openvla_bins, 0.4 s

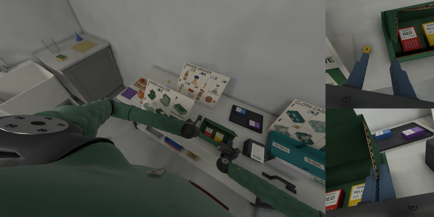R 478 223 816, 55 -53 65, 82 48 -31, 2. L 226 124 808, 44 3 90, 57 76 -30, 36. Base. Camera 894, 0 -58 -81

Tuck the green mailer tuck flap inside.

128 128 128 128 128 128 0 137 112 110 135 128 186 105 128 128 128
